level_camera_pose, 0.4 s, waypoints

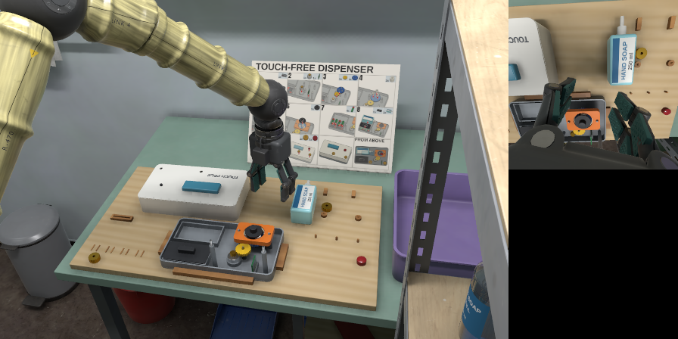R -14 729 917, -1 100 0, 84 0 -54, 68. Base. Camera 866, -5 59 80, 100 8 0
R497682479499600500584500446068 B500500500

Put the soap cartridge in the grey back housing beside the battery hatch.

R514687488500600501596500474068 B501500500
